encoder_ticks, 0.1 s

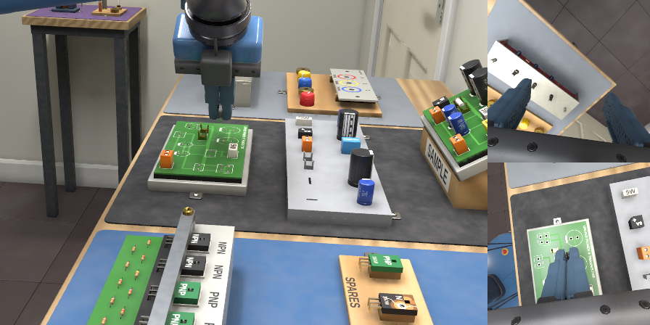R joints 14 -5 103 29 -89 107, 448 -200 64, 25 43 -87, 87 -50 1, 5. L joints -11 23 84 0 -107 11, 561 119 130, 0 0 -100, 0 100 0, 94. Torso joints 802. Base. Camera 120 -878 298, 44 82 -38, 89 -46 4
2212,1986,3226,2373,1034,3268,5,1919,2311,3002,2048,830,2177,94,802,0,0,2048

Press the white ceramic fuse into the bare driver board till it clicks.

2185,1960,3238,2373,1058,3286,0,1918,2313,3000,2048,831,2178,94,802,0,0,2048
